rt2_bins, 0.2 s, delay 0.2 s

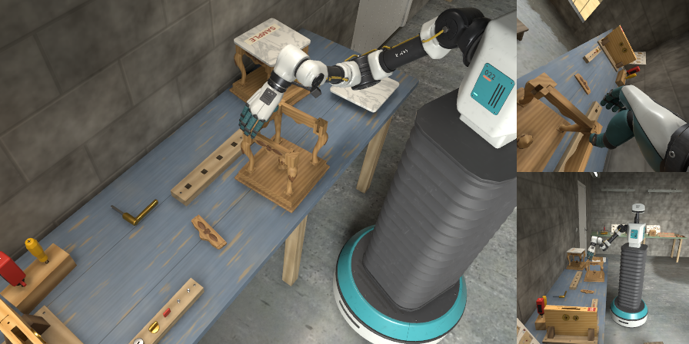R 497 -385 285, 12 -25 -96, 91 42 0, 61, tips 15 9 125, 21 85 126, 4 85 125, -13 86 121, -27 86 109. Base. Camera 982 422 1268, -32 -53 -79, -86 51 0

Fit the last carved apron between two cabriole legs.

0 130 125 129 129 128 126 55 128 126 128 128 131 128 128 130 128 128 131 128 127 132 126 128 128 128
